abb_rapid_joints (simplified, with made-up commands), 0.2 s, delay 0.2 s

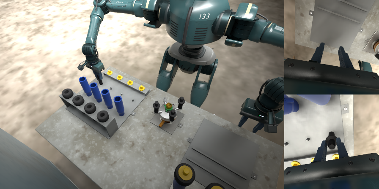R joints 81 87 -105 105 -98 67 -155, 345 -465 798, -1 -1 -100, -9 -100 1, 27. L joints 101 74 -100 108 -87 89 -147, 416 367 950, 1 0 -100, -4 -100 0, 40. Torso joints 364. Base. Camera 868 186 1537, -54 -34 -77, -48 88 -5
T_ROB_R: MoveAbsJ [80.5,87.1,-105.3,105.3,-97.6,67.2,-155.2], v10, fine, tool0;
T_ROB_R: g_MoveTo 27.2;
T_ROB_L: MoveAbsJ [101.2,73.5,-99.7,108.4,-87.1,89.4,-147.4], v10, fine, tool0;
T_ROB_L: g_MoveTo 39.9;
Set_torso [364.3];
Set_base [0.0,0.0,0.0];

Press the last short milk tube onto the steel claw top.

T_ROB_R: MoveAbsJ [80.4,86.9,-105.3,105.2,-97.5,67.1,-155.2], v10, fine, tool0;
T_ROB_R: g_MoveTo 8.2;
Set_base [-0.1,0.0,0.0];
